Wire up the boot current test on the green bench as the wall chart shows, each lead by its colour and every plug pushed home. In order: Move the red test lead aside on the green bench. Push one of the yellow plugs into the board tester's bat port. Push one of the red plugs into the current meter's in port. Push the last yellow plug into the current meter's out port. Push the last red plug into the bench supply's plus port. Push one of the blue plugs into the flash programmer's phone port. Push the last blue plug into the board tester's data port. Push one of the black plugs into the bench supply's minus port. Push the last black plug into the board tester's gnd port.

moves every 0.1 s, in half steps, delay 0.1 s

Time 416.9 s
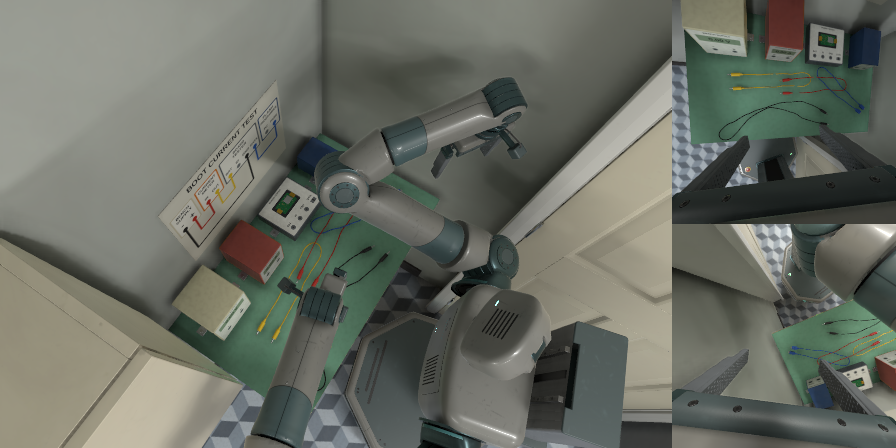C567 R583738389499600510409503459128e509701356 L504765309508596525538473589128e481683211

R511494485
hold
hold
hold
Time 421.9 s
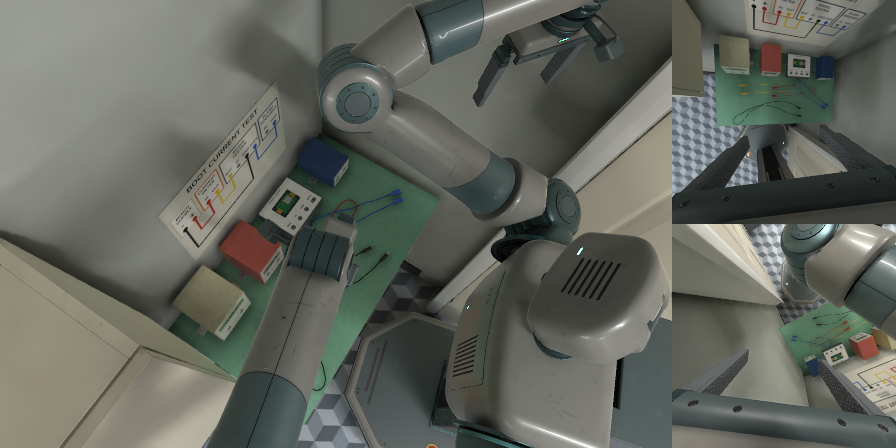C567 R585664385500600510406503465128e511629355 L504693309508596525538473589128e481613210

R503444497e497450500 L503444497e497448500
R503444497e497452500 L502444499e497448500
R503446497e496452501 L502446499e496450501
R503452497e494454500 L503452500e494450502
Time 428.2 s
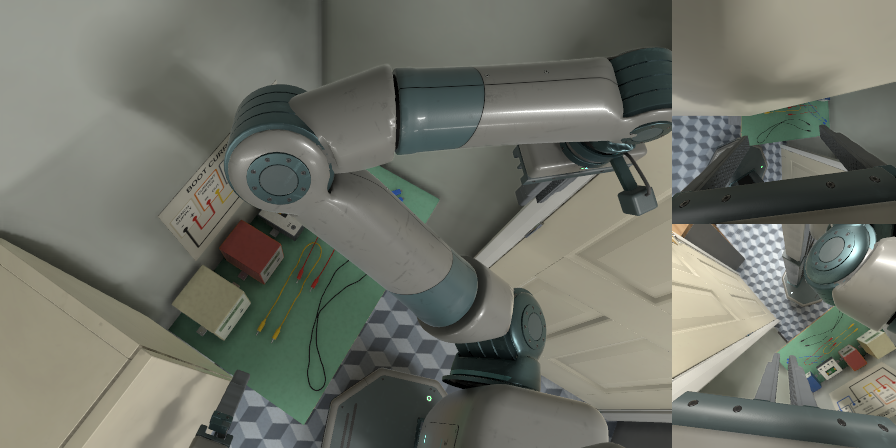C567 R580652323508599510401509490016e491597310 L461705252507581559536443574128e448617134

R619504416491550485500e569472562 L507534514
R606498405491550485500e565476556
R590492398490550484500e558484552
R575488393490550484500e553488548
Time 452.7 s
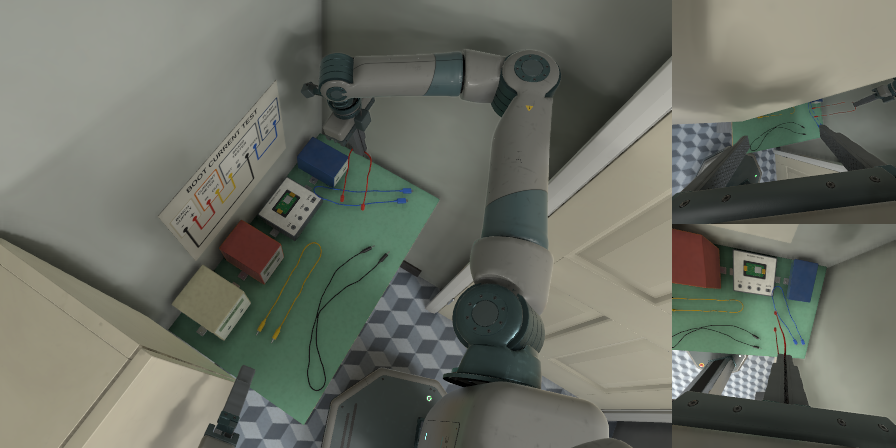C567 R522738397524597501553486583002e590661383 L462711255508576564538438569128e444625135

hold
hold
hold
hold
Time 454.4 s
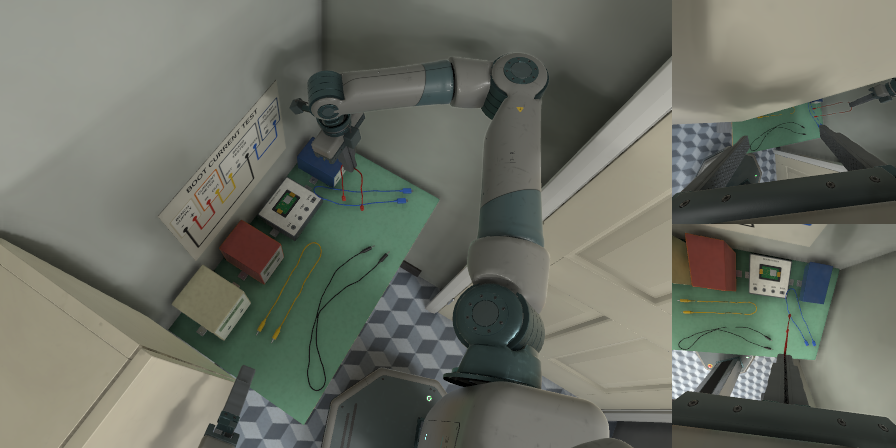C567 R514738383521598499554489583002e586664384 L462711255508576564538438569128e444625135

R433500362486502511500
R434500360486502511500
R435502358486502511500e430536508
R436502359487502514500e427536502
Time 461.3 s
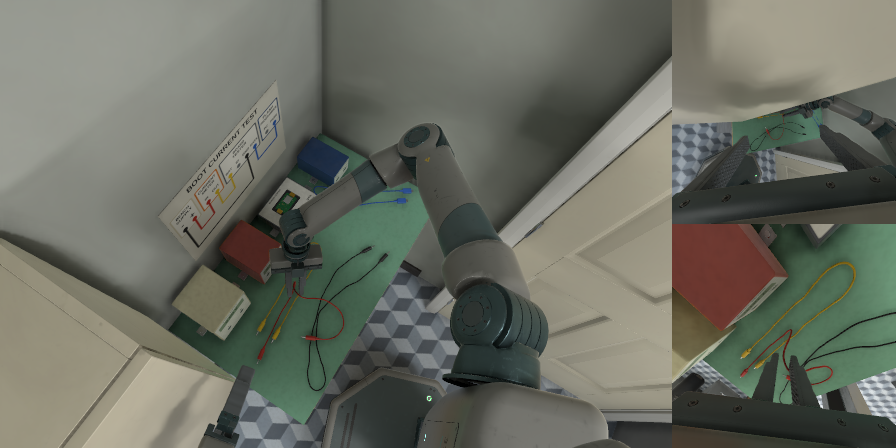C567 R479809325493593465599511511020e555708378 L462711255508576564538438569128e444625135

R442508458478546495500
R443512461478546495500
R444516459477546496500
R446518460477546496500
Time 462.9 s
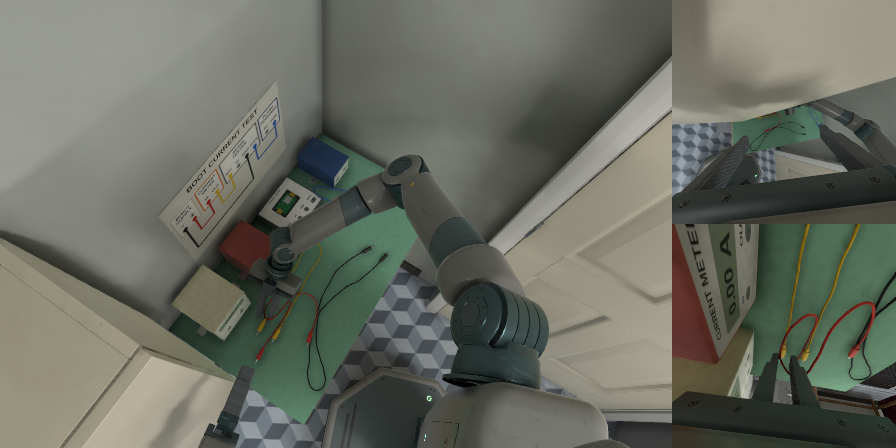C567 R458818311474582449589500455020e548724368 L462711255508576564538438569128e444625135

R501498498500500500490
R501496498500500500495
R501496498500500500495
hold
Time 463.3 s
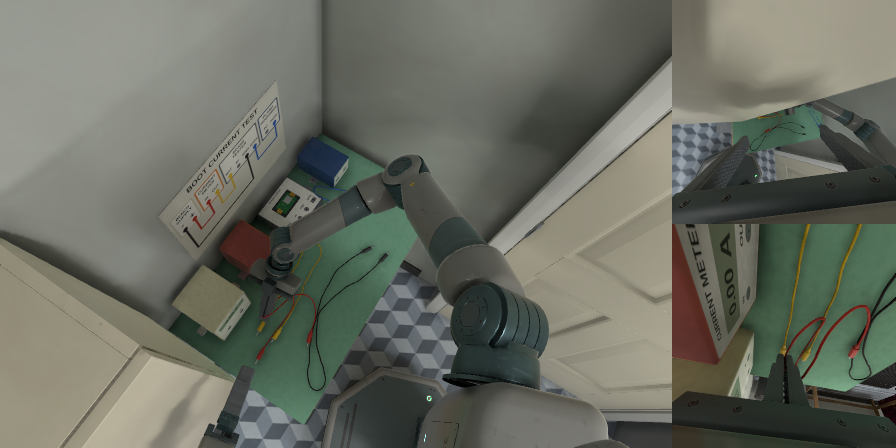C567 R458818311474582449589500455003e548724368 L462711255508576564538438569128e444625135

hold
hold
R502498496
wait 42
R504498500
R512496503
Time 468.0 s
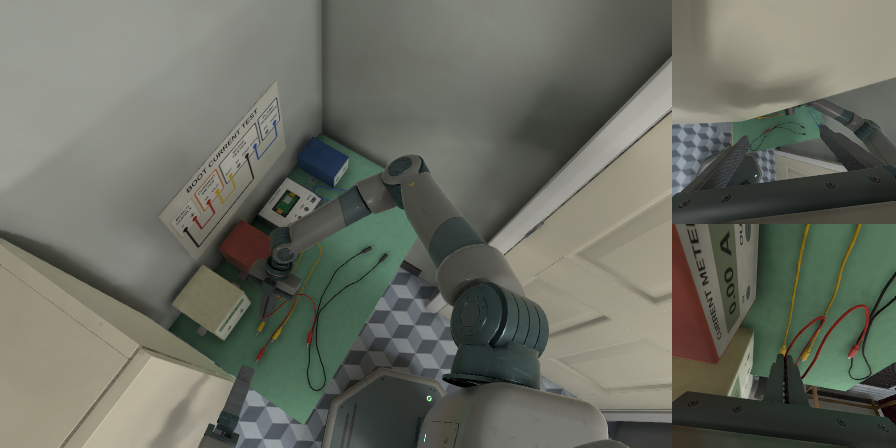C567 R458818311474582449589500455003e548724368 L462711255508576564538438569128e444625135

R522494510506492501500
R536494516513482501500
R549494522519470502500
R557496528523464504500
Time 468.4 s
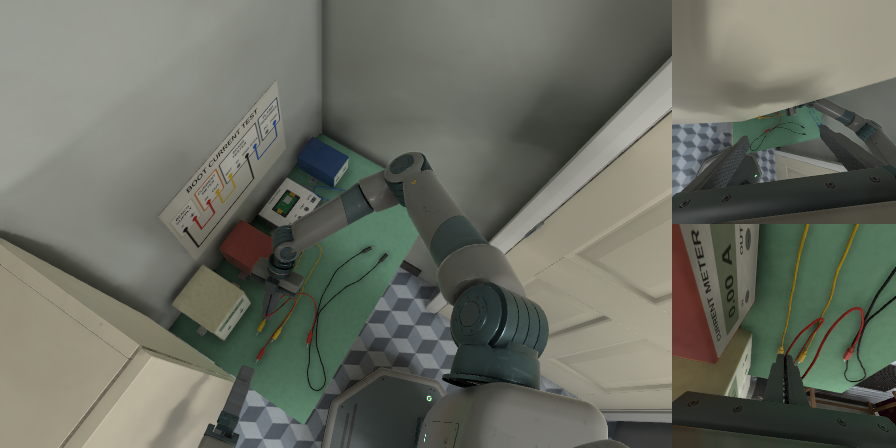C567 R461818312476583450591501458003e550723370 L462711255508576564538438569128e444625135

R560498532525458503500
R562500533525456503500
R564502533526456501500
R562502533526456501500
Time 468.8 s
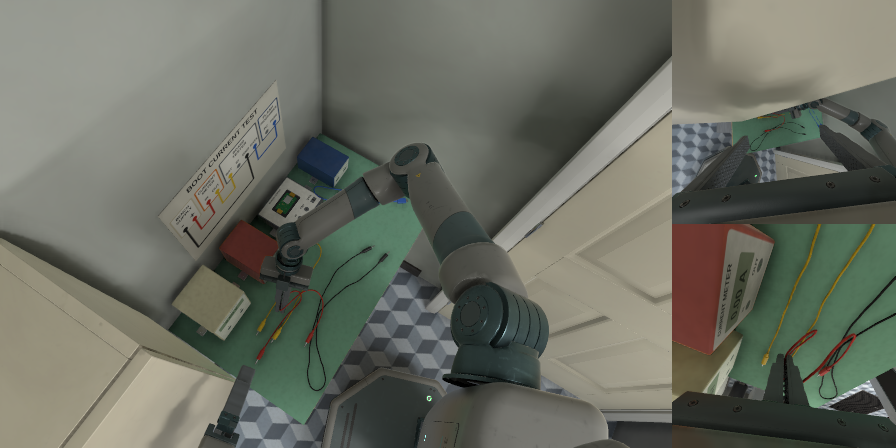C567 R470818317485589458598507479003e552718373 L462711255508576564538438569128e444625135

R561506534528456502500
R560506536528456502500
R560508536528456502500
R560510538527456503500
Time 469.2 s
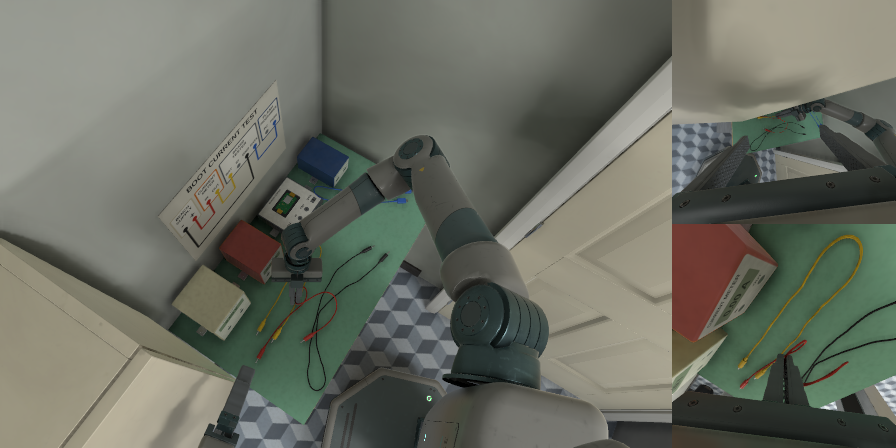C567 R480819323493595469599509506003e554714375 L462711255508576564538438569128e444625135

R556512536527456503500
R555514538528456502500
R553516539528456502500
R553518539528456502500
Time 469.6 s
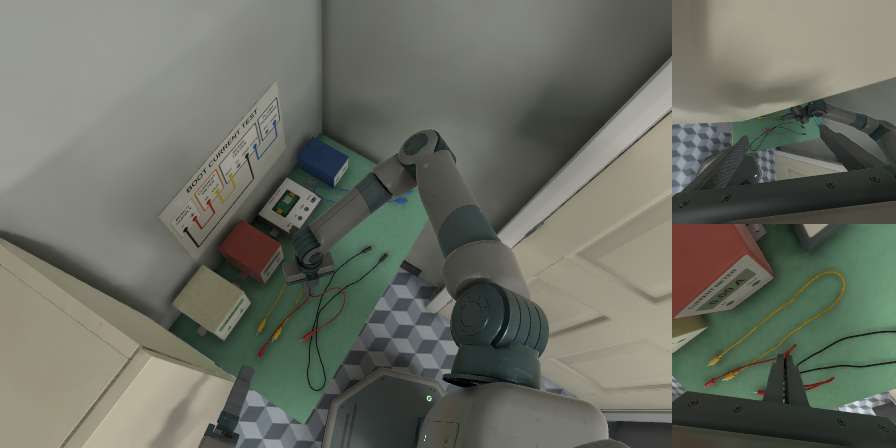C567 R491821330498599485593508535003e557711376 L462711255508576564538438569128e444625135

R549522538525458503500
R545522536522464501500
R537520530517472501500
R528516521
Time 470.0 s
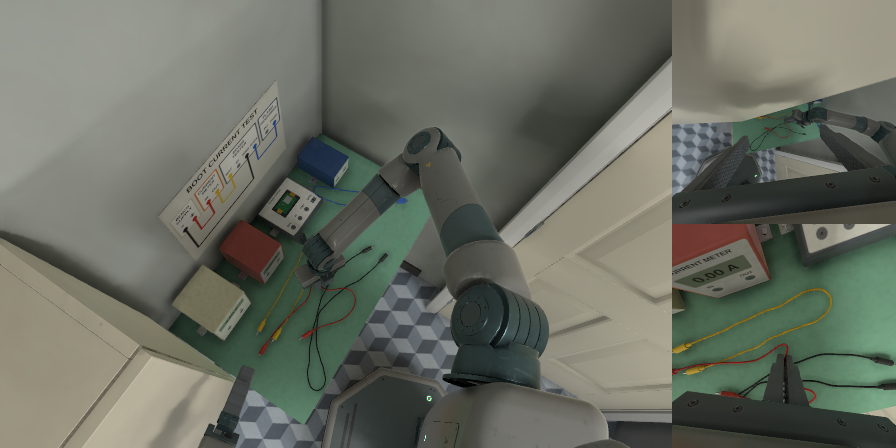C567 R499825337499600498583502556003e559711377 L462711255508576564538438569128e444625135

R515510511506492501537
R506504505
hold
hold
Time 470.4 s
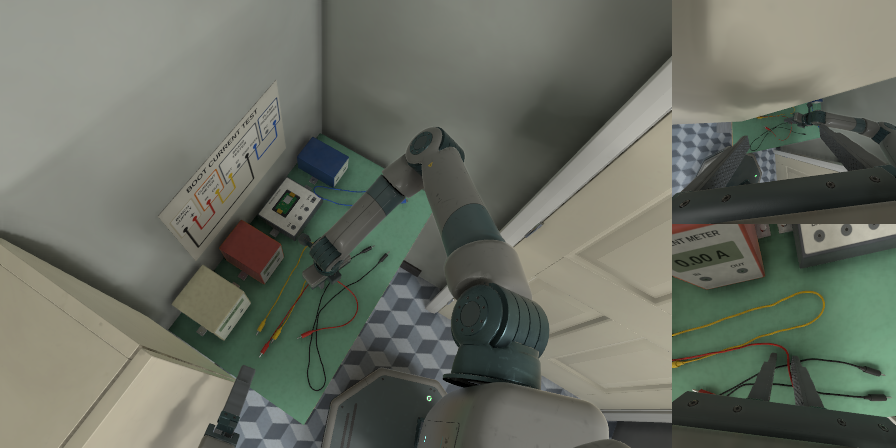C567 R501827339498600501579500561040e560711377 L462711255508576564538438569128e444625135

hold
hold
R501494498
R501490498
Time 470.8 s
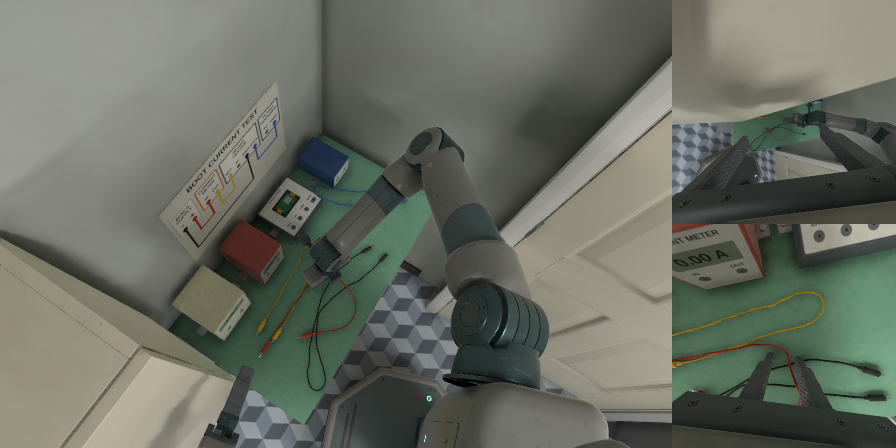C567 R501827339499600502580500561040e560711377 L462711255508576564538438569128e444625135

R501476498
R503456497
R502434496
R502416496
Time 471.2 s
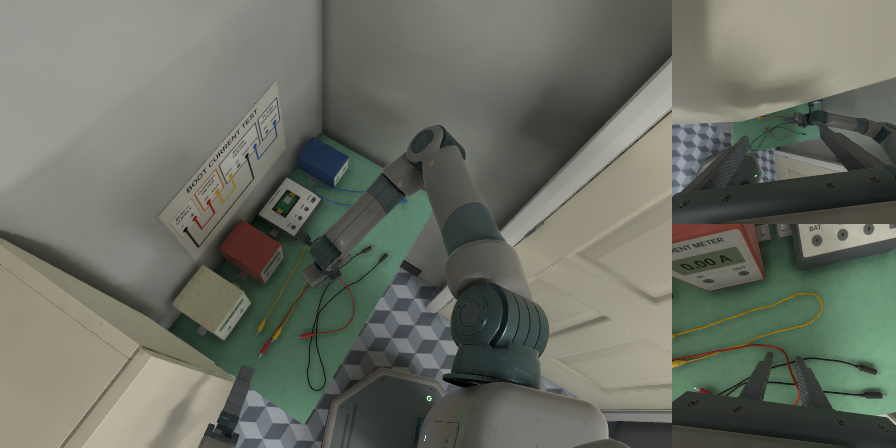C567 R501824339499600502580500561040e561709378 L462711255508576564538438569128e444625135

R503418499e507450519
R501436498
R503460499
hold
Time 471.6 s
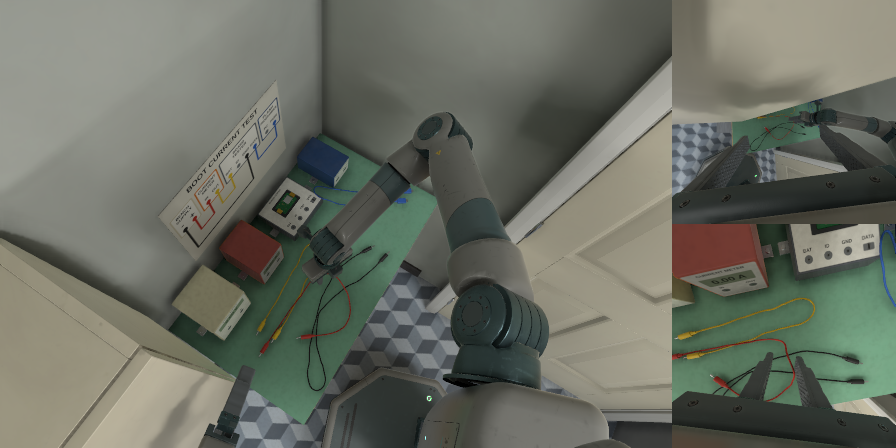C567 R501811339498600502580500561040e563701381 L462711255508576564538438569128e444625135

hold
hold
hold
hold
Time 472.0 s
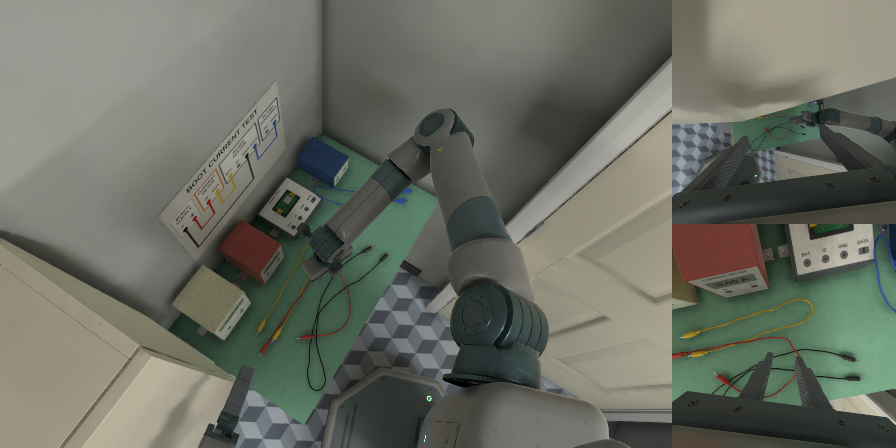C567 R501809340498600502580500561040e563700381 L462711255508576564538438569128e444625135

hold
R501492494500500500482
R499486487498502499500
R499468473494510499500
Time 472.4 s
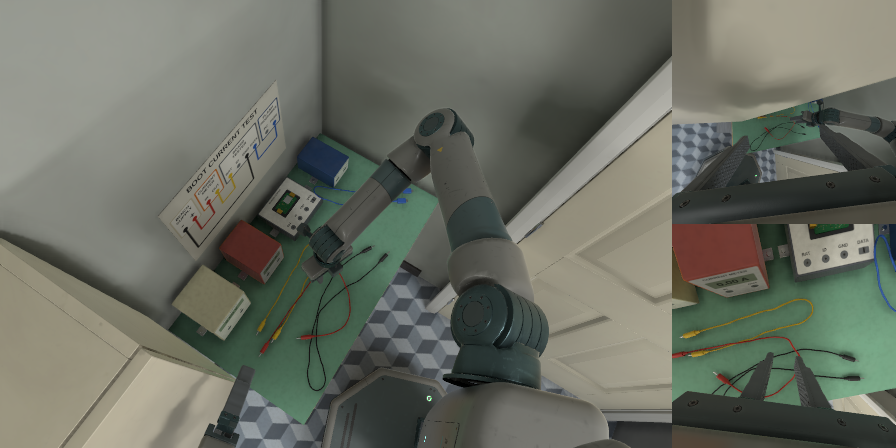C567 R501809339499600501580500561024e563700381 L462711255508576564538438569128e444625135

R497450459489520500500
R491436448483530499500
R484428438477538498500
R472430435475542497500
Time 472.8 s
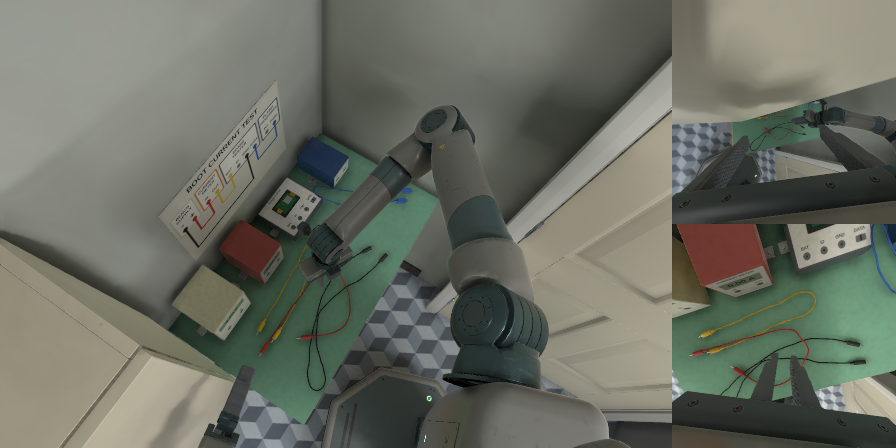C567 R500800332499600493588504548022e563697382 L462711255508576564538438569128e444625135

R459436435472542498500
R440452438472542498500
R426470445472544498500
R417494451473544497500
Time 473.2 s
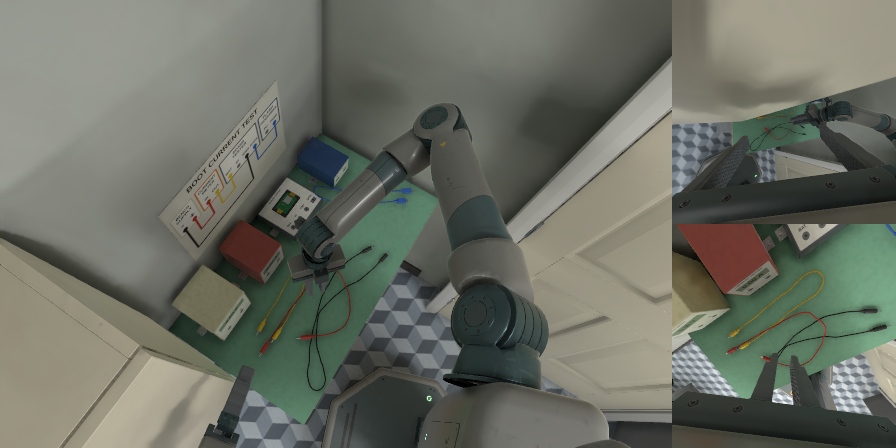C567 R491791322496598478597509524022e560698382 L462711255508576564538438569128e444625135

R413512460473544497500
R413528469472544498500
R414540476472544498500
R421550482474544499500
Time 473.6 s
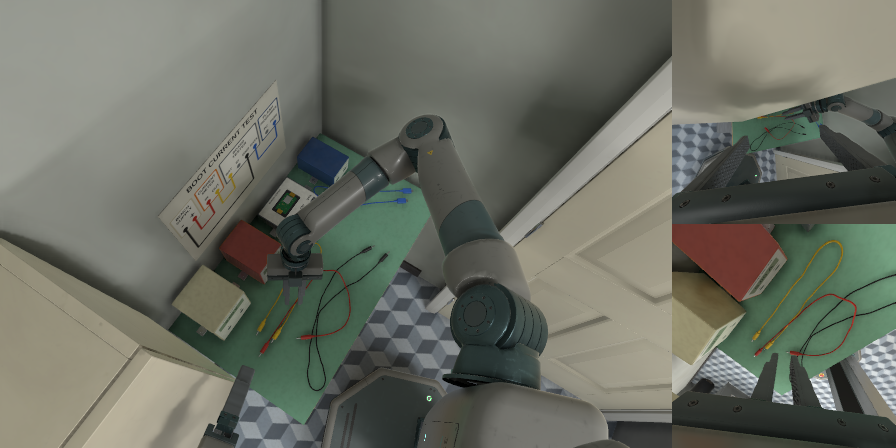C567 R478794317492594466600509501022e555703380 L461711255508576564538438569128e444625135

R425556481474544499500
R431564482474544499500
R438568483474544499500
R447572482476542500500
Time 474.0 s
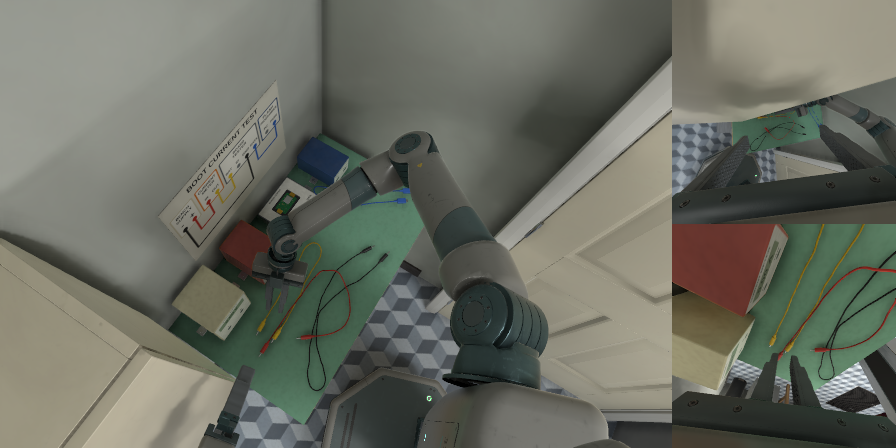C567 R466804314484588455597505475022e550712375 L462711255508576564538438569128e444625135

R455572482478538499500
R468562483485528500500
R480544486
R492524490497508501500
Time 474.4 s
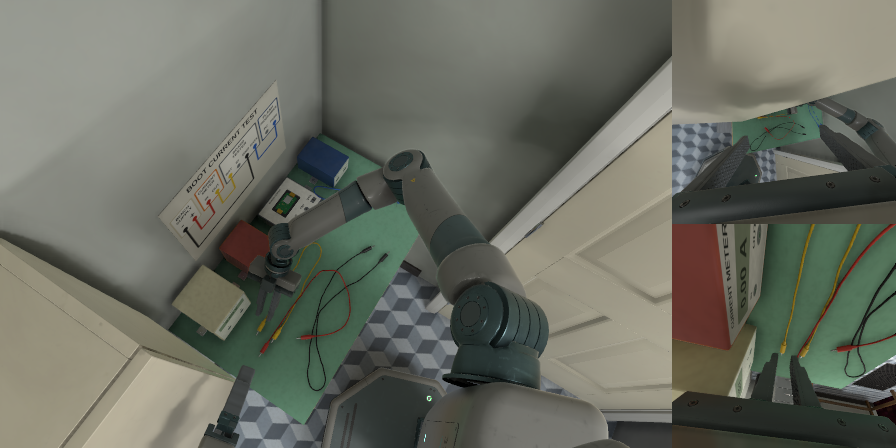C567 R458816311475582449589500455022e548723369 L462711255508576564538438569128e444625135

R498510495
hold
R503498499
hold
hold
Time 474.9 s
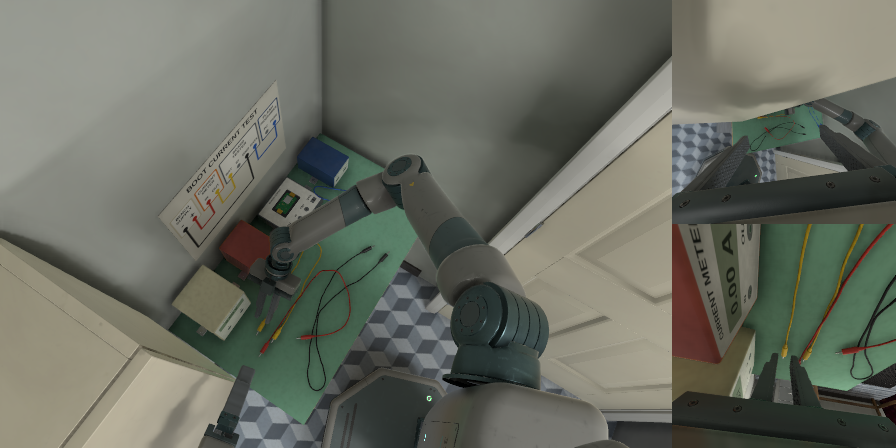C567 R458818311473582449589500454022e548724368 L462711255508576564538438569128e444625135

hold
R499500493
R497506488
R492520479
R489534475
R491540476e475524478
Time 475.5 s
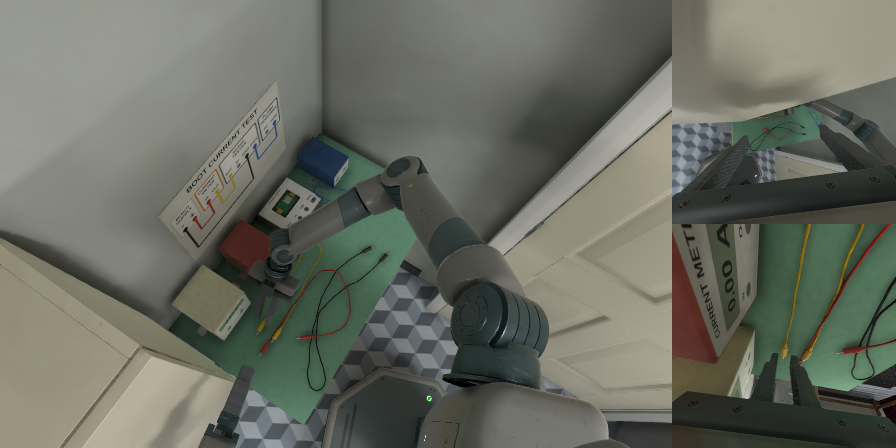C567 R457819309473582449589500454022e547725367 L462711255508576564538438569128e444625135

R493536481e479520479
R496524489
R499514493
R501506498
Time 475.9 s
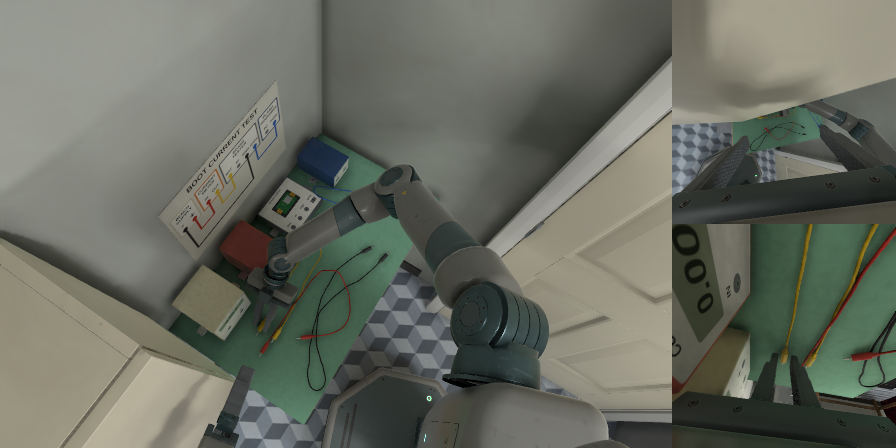C567 R455826306474582449589500454022e544729364 L461711255508576564538438569128e444625135

hold
hold
R501498498500500500478
hold
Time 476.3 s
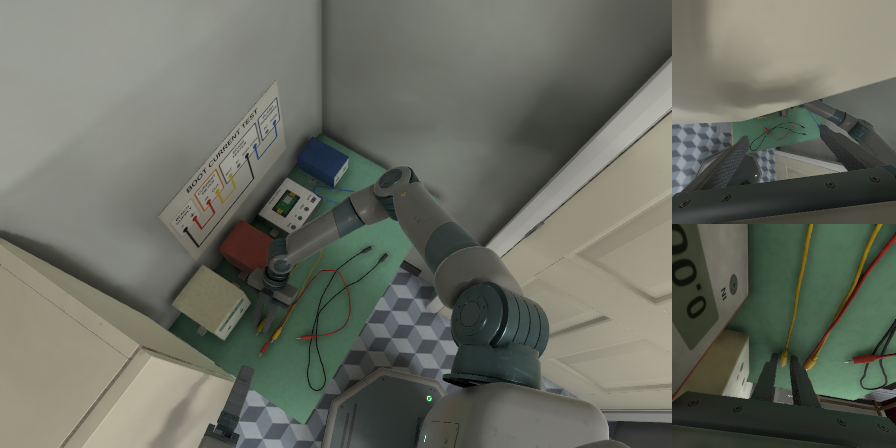C567 R455826306473582449589500454021e544729364 L462711255508576564538438569128e444625135

hold
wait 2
R501494498
R501488498
R503476497502498501500
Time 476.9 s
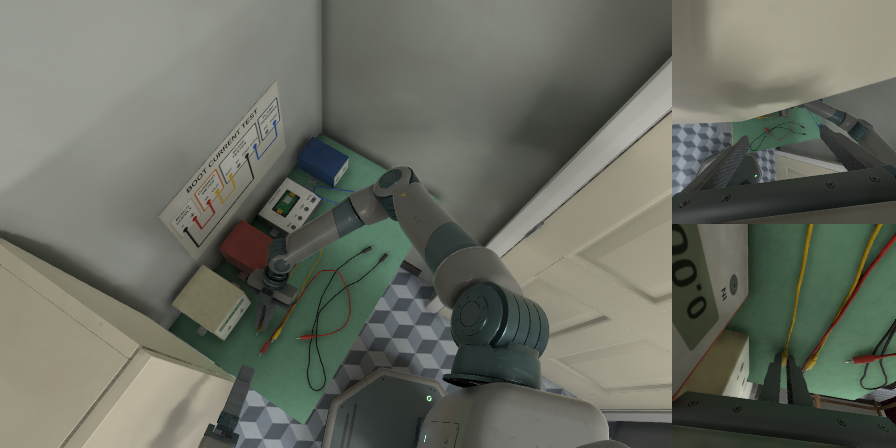C567 R455826306474582449589500454010e544729364 L462711255508576564538438569128e444625135

R507462499504498502500
R517444501512492503500
R529428504520486505500
R540424509527480508500
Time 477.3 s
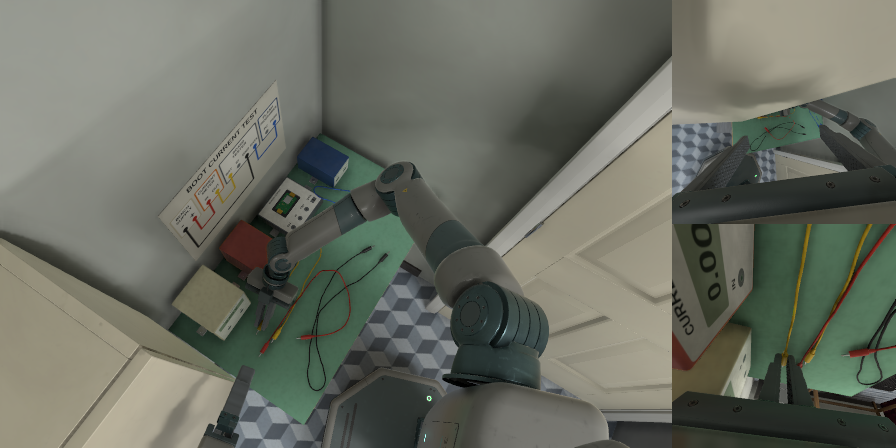C567 R456820306474583451590503456010e546724368 L462711255508576564538438569128e444625135

R547428513535474509500
R553436518539472511500
R558442522542472510500
R562448528542472510500
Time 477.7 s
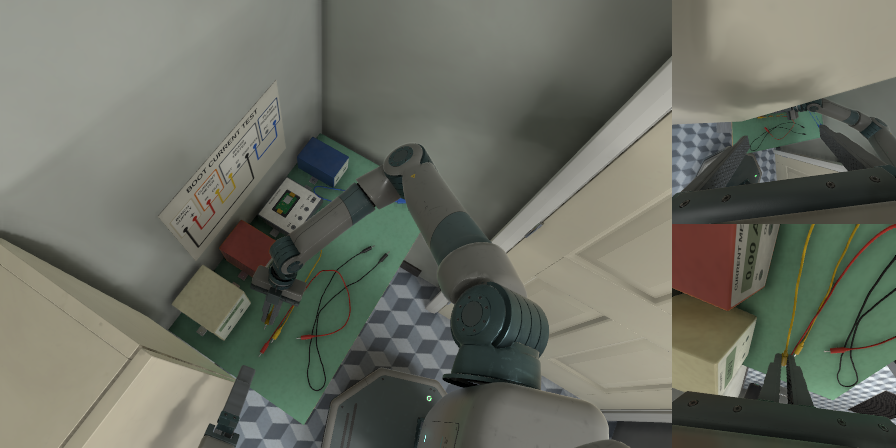C567 R463810308475589463594514469010e549717372 L462711255508576564538438569128e444625135

R562454533542472510500
R563460540542470510500
R563464546542472510500
R559468553542472510500
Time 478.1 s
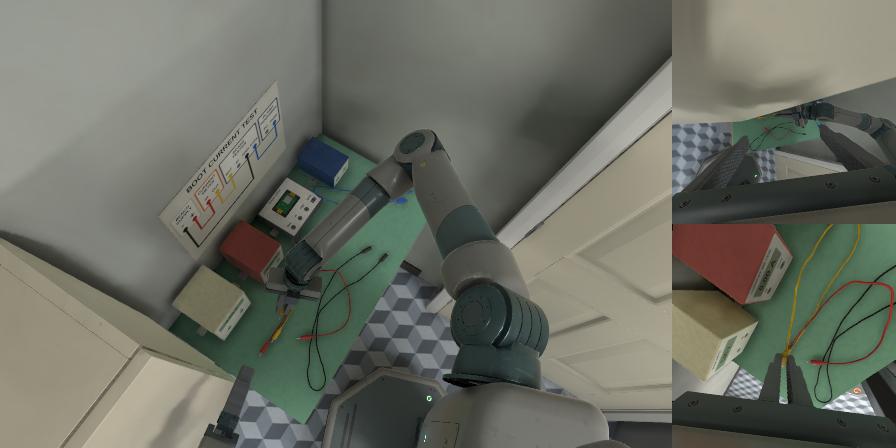C567 R473802314474595481596525489010e554711376 L462711255508576564538438569128e444625135

R556472560541472512500
R548476568541470512500
R544480573542470510500
R535484577542472510500
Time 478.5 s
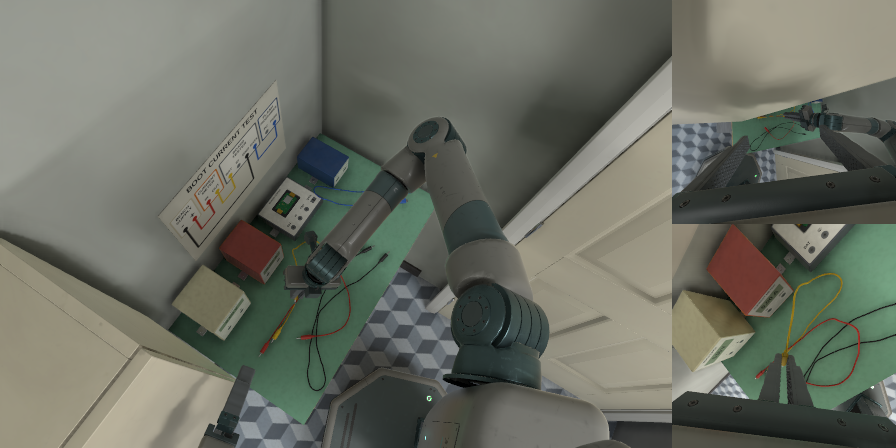C567 R482797324469595499594531511010e561704380 L462711255508576564538438569128e444625135

R528488583542472510500
R518492585541472512500
R511494586542472510500
R502496587543472513500
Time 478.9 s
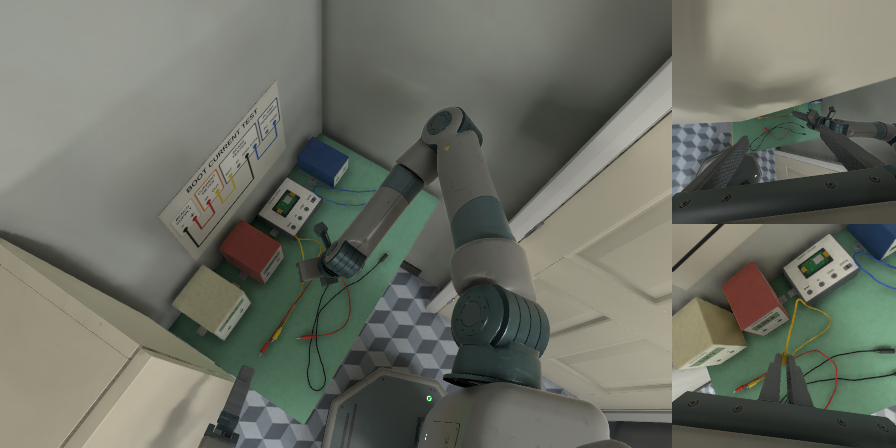C567 R487795337462591515589531534010e568698382 L462711255508576564538438569128e444625135

R498500587543472511500
R493504584543472513500
R486506584541472512500
R482508584541472512500
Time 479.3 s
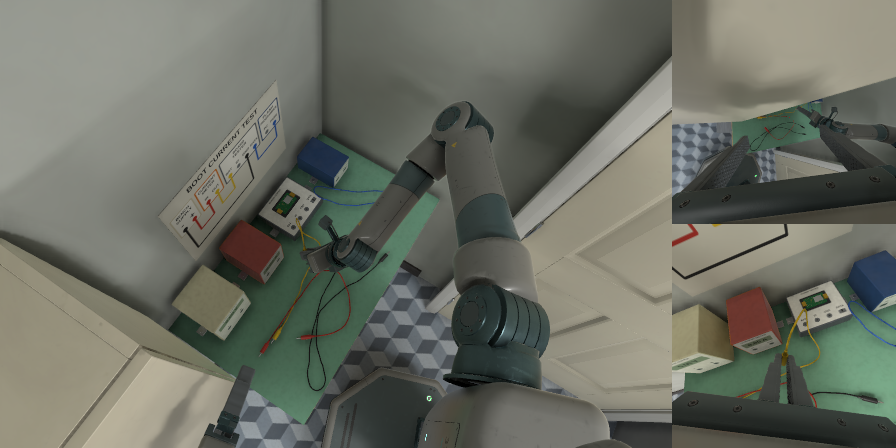C567 R487796352453583529580526555010e572696382 L462711255508576564538438569128e444625135

R478512582542472510500
R476518577543472511500
R471524573543472513500
R469532569541472512500
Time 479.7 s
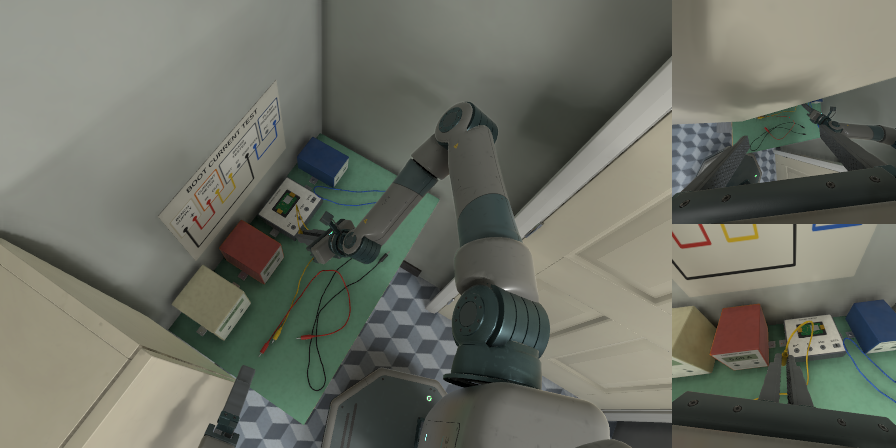C567 R483799368441570540566514574010e573697381 L462711255508576564538438569128e444625135

R469542563537474510500
R477546547527480508500
R486546531518488504500
R493536515
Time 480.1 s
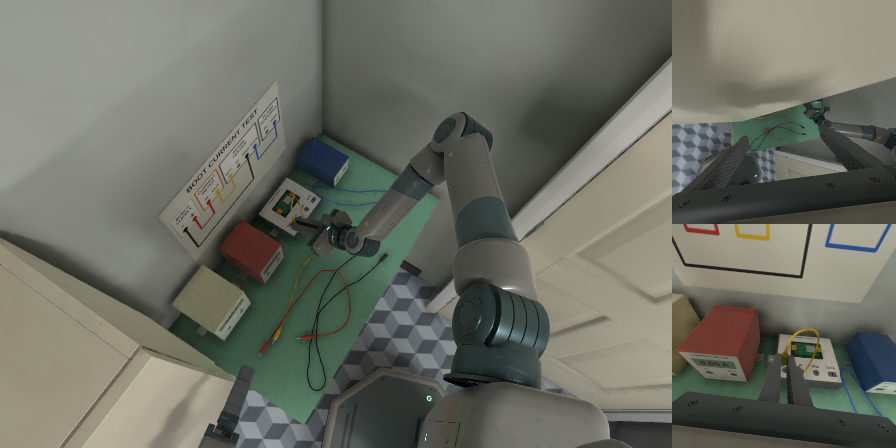C567 R478806378432559543555502584010e572704379 L462711255508576564538438569128e444625135

R497524507
Re488510497
hold
hold
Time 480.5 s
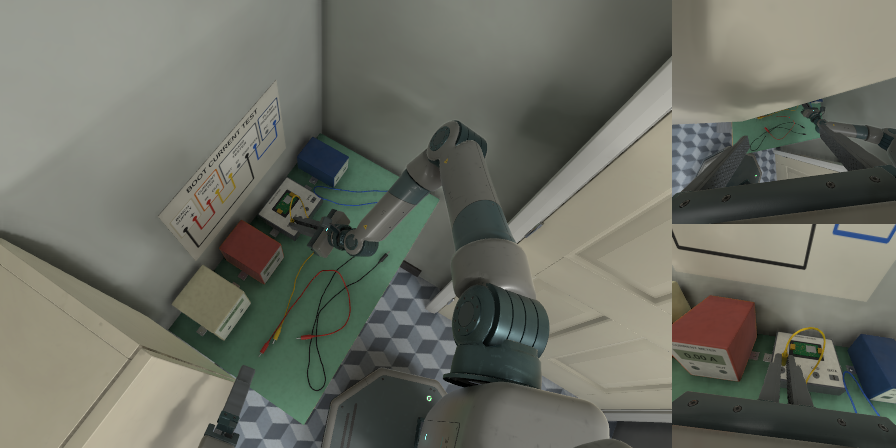C567 R477810379431557544554500584010e571707379 L462711255508576564538438569128e444625135

hold
hold
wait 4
R502500496501500503500
R503504497
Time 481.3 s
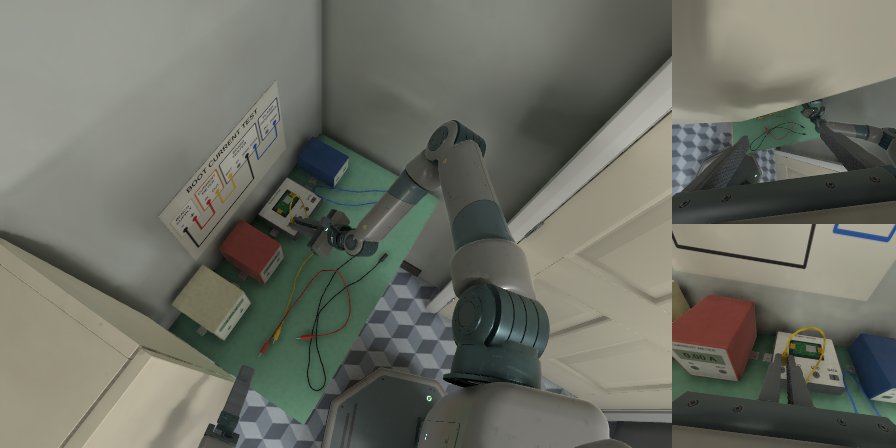C567 R477810379431557544554500584010e570707379 L462711255508576564538438569128e444625135

R503510497
R502512496
R500512496
R500512496
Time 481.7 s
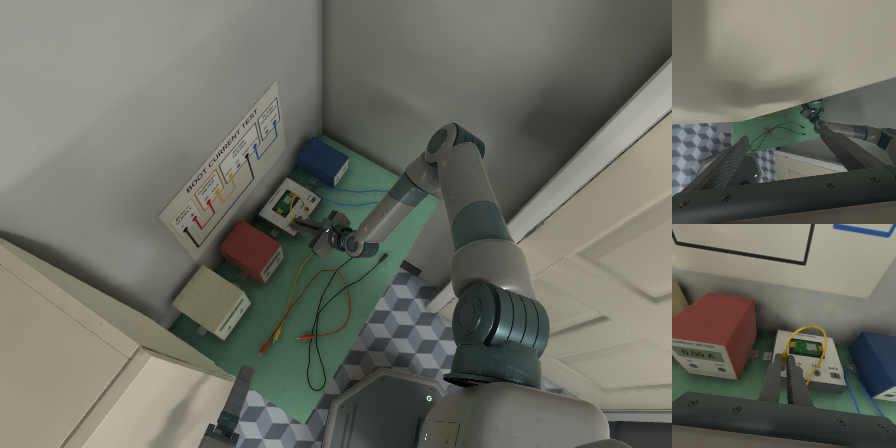C567 R477812379430557544554500584010e570708378 L462711255508576564538438569128e444625135

R501516498
R503520499
R501526498
R502526496
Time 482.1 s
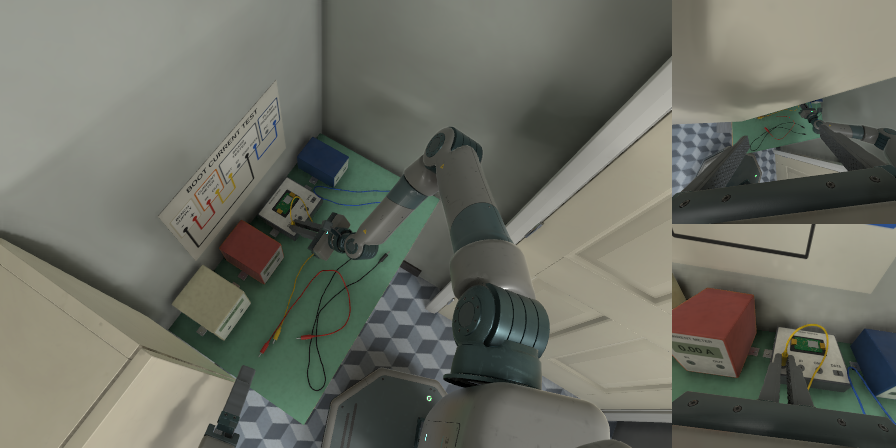C567 R477815379430556544554500584010e570710377 L462711255508576564538438569128e444625135

R501530498
R502530496
R502532496
R502530496
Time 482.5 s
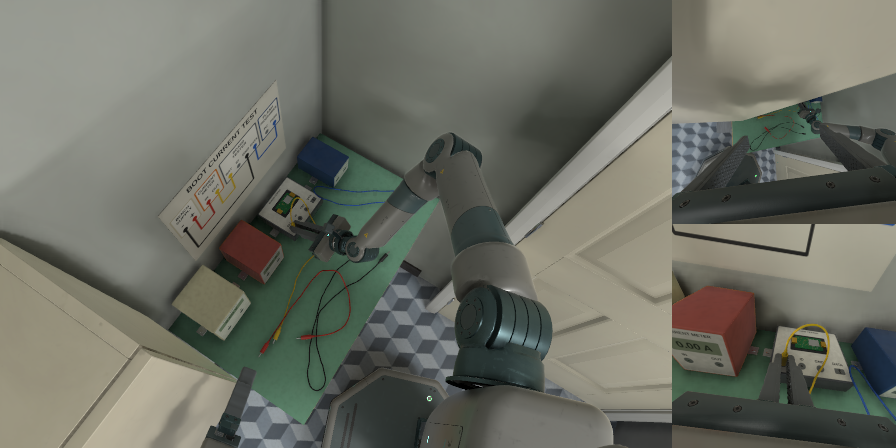C567 R477816379429553546554500584010e569714375 L462710254508576565538438569128e443625135

R502522496
R502512496
R502502496
R502494496494500493500
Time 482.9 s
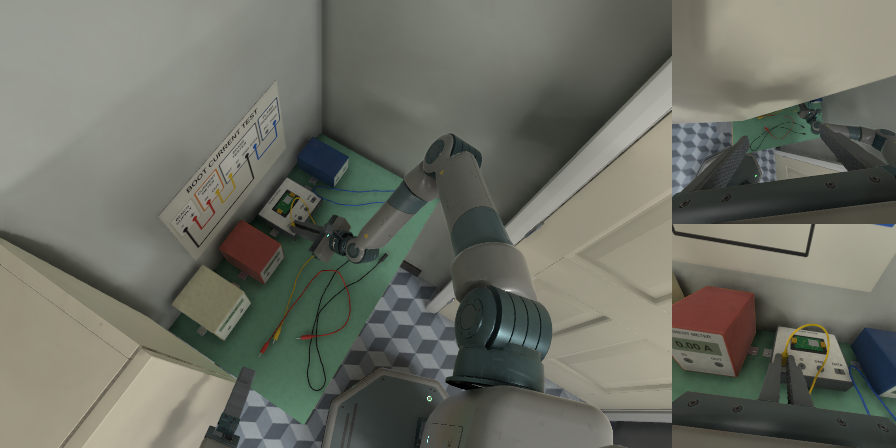C567 R477816379429554546554500584010e569714376 L462711254508576564538438569128e443625135

R502492496
hold
R502492496
hold
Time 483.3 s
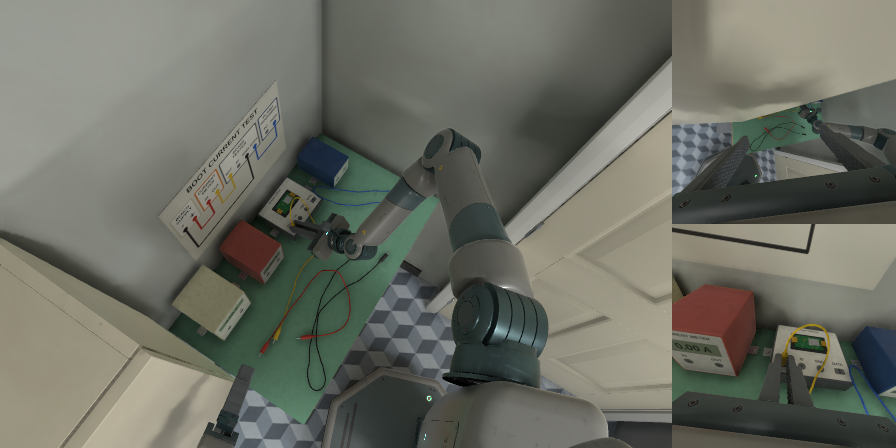C567 R477816379431557544554500584010e569711377 L461711255508576564538438569128e444625135

hold
hold
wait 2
R502498496
R502500496499500502512
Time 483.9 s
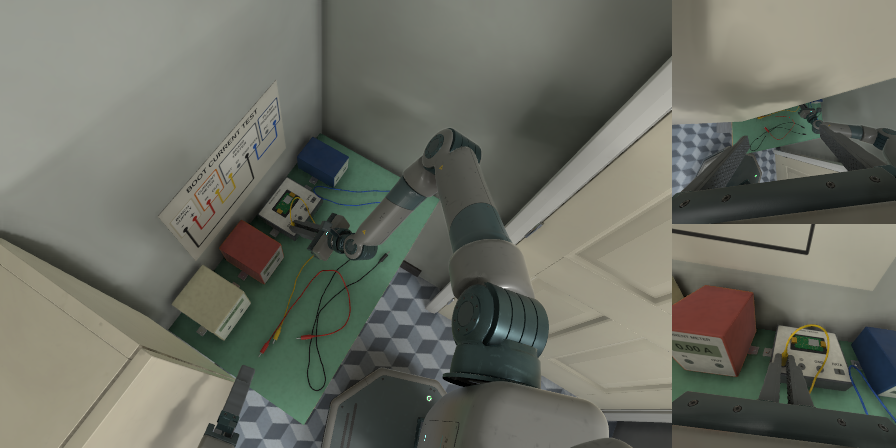C567 R477816379431557544554500584010e570711377 L462711255508576564538438569128e444625135

hold
R503502497
hold
R503498499
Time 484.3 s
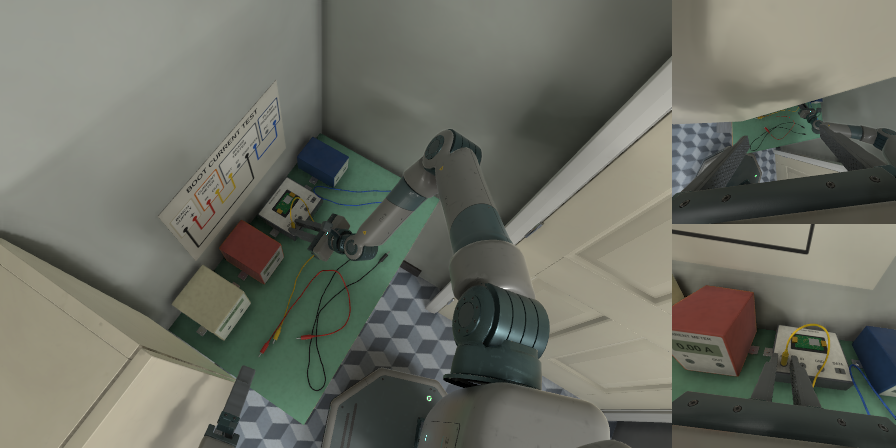C567 R477816379430557544554501584022e570712376 L462711255508576564538438569128e444625135

R506494496
R513484491
R526468481
R538448469503496499500
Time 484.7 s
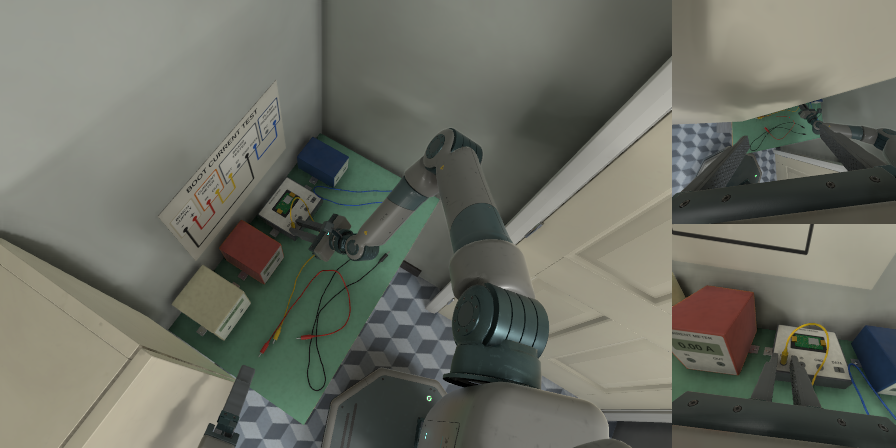C567 R478815379430557544554501584022e570711377 L462711255508576564538438569128e444625135

R547430455501484498500
R545418444502470496500
R538418436502458495500
R526422428502452495500
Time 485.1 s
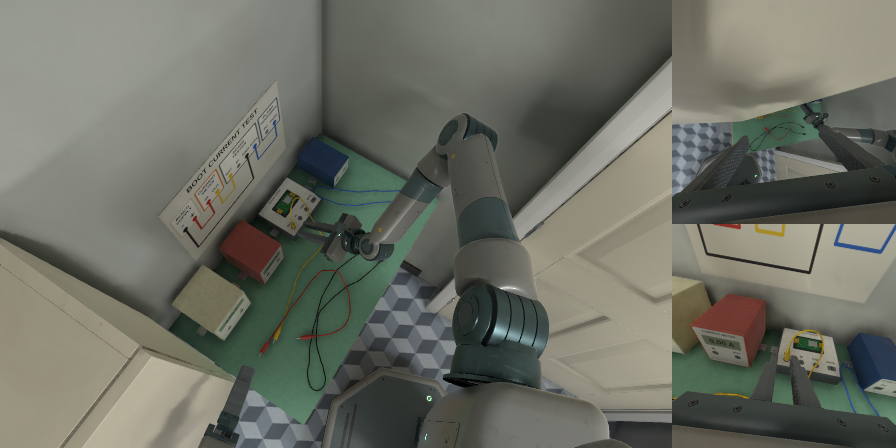C567 R485804371427557538546499589022e575702380 L462711255508576564538438569128e444625135

R512432420502450495500
R502440413501448494500
R490450406501448494500
R483460402501448494500
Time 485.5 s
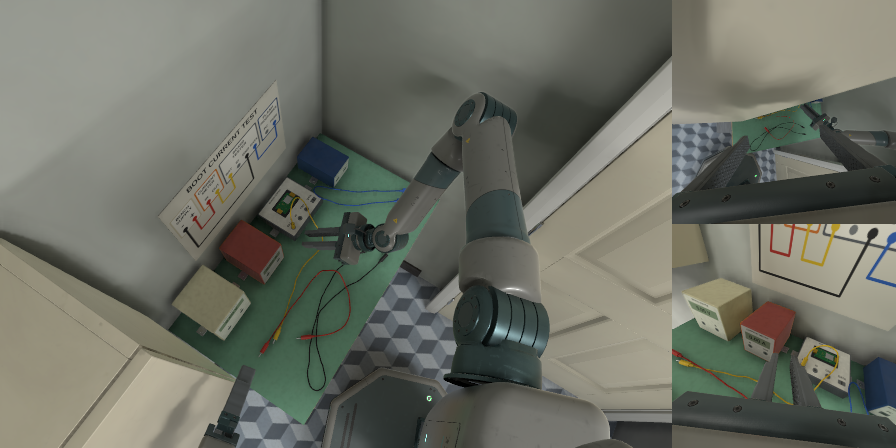C567 R487793359422560517519497598022e580689383 L462711255508576564538438569128e444625135

R474474398502448495500
R468486400502448495500
R464498400501448494500
R463508402501448492500
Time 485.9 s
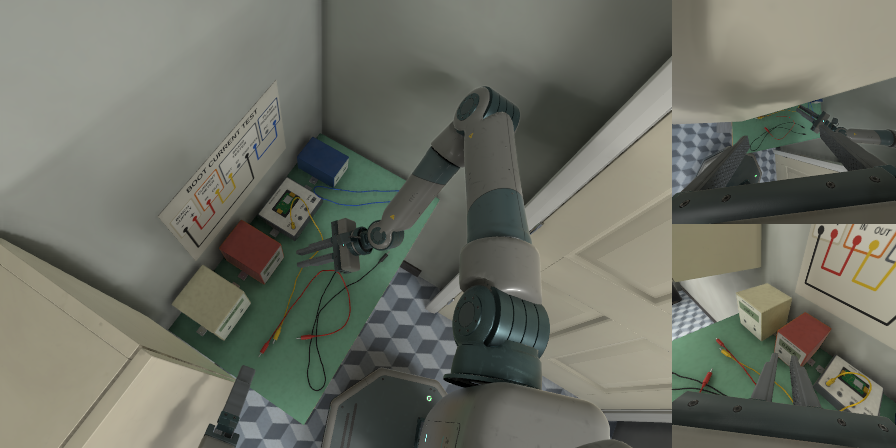C567 R483790343422563495490495599022e581686383 L462711255508576564538438569128e444625135

R463516402501448492500
R462522404501448494500
R462530408501448494500
R462536410501448494500
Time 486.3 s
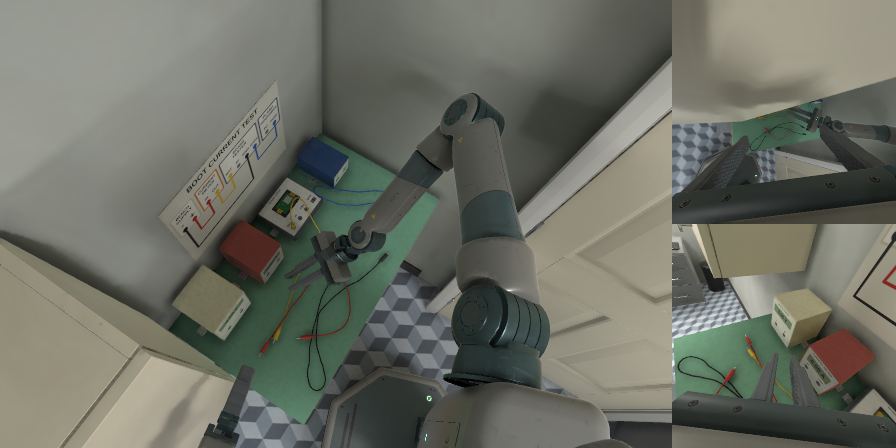C567 R475794325431567471457496590022e572692383 L462711255508576564538438569128e444625135

R464542415502448495500
R466548421502448495500
R469556427503448493500
R473564433503450493500
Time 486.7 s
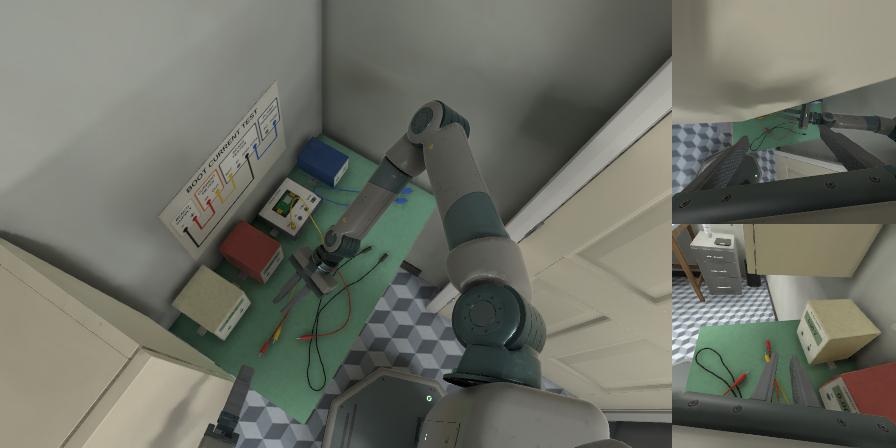C567 R469802312445569453433497574022e553695382 L462711255508576564538438569128e444625135

R476570441503452493500
R481574450503456493500
R486564463502468495500
R494548475
